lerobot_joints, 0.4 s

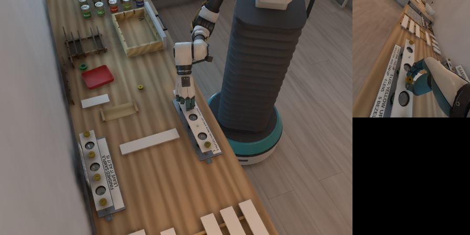R joints 15 21 102 29 -76 -9, 519 -309 97, 5 1 -100, 97 25 5, 17, tips 14 30 124, 24 61 125, 7 62 126, -10 43 56, -22 42 51. Torso joints 407. Base. Camera 1378 -221 1158, -59 -10 -80, -16 99 0
{"j1.pos": 15.1, "j2.pos": 20.9, "j3.pos": 101.9, "j4.pos": 28.7, "j5.pos": -76.5, "j6.pos": -9.2, "grip.pos": 17, "thumb_x.pos": 14.0, "thumb_y.pos": 30.1, "thumb_z.pos": 124.3, "index_x.pos": 24.3, "index_y.pos": 61.2, "index_z.pos": 124.7, "middle_x.pos": 7.1, "middle_y.pos": 62.3, "middle_z.pos": 125.8, "ring_x.pos": -10.0, "ring_y.pos": 42.7, "ring_z.pos": 55.6, "little_x.pos": -22.0, "little_y.pos": 42.1, "little_z.pos": 50.9, "t1.pos": 407.1, "forward.pos": 0.0, "left.pos": 0.0, "turn_left.pos": 0.0}

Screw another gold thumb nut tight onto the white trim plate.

{"j1.pos": 15.0, "j2.pos": 20.8, "j3.pos": 101.8, "j4.pos": 28.7, "j5.pos": -76.3, "j6.pos": -9.2, "grip.pos": 2, "thumb_x.pos": 18.0, "thumb_y.pos": 59.1, "thumb_z.pos": 113.3, "index_x.pos": 21.5, "index_y.pos": 47.6, "index_z.pos": 119.7, "middle_x.pos": 5.4, "middle_y.pos": 47.2, "middle_z.pos": 118.5, "ring_x.pos": -10.1, "ring_y.pos": 43.0, "ring_z.pos": 55.3, "little_x.pos": -21.6, "little_y.pos": 42.1, "little_z.pos": 50.9, "t1.pos": 407.1, "forward.pos": 0.0, "left.pos": 0.0, "turn_left.pos": 0.0}
